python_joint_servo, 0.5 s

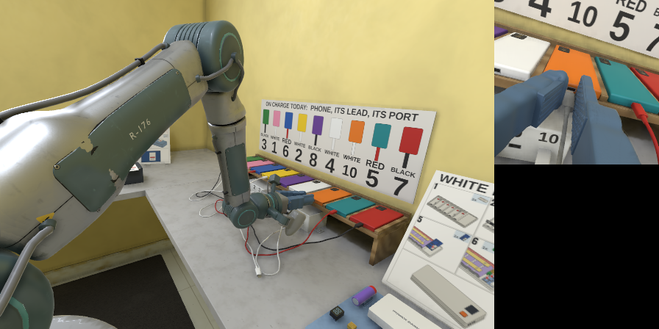R joints -53 53 109 -144 71 -10, 570 478 115, 94 32 -8, 32 -95 0, 11. Torso joints 143. Base. Camera 225 -164 426, 21 94 -28, 98 -21 4
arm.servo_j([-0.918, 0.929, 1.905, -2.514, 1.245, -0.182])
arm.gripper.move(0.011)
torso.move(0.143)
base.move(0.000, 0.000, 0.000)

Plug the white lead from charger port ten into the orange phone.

arm.servo_j([-0.916, 0.930, 1.910, -2.518, 1.242, -0.175])
arm.gripper.move(0.006)
